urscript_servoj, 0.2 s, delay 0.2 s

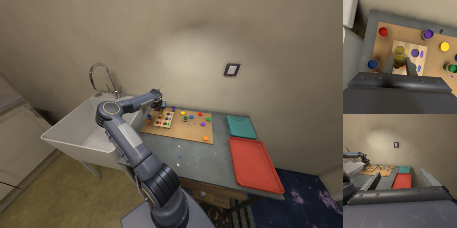R joints 8 -17 -33 111 59 88 69, 334 -287 1225, 57 81 -10, 82 -57 5, 110. L joints 105 45 77 85 104 -53 32, 337 701 901, 28 33 -90, 77 -64 0, 31. Torso joints 486. Base. Head 56 43. Camera 17 70 1506, 41 61 -68, 83 -56 0
servoj([0.1338, -0.2929, -0.5725, 1.9291, 1.0298, 1.5352, 1.2066]) # right
rq_move(0) # right
servoj([1.8258, 0.7912, 1.3414, 1.4789, 1.8201, -0.9248, 0.5538]) # left
rq_move(183) # left
set_torso([0.486])
set_base([0.000, 0.000, 0.0000])
set_head([0.9740, 0.7458])

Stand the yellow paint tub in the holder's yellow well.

servoj([1.8083, 0.8005, 1.3335, 1.4552, 1.8185, -0.9305, 0.5438]) # left
rq_move(191) # left
set_base([0.000, 0.000, -0.0002])
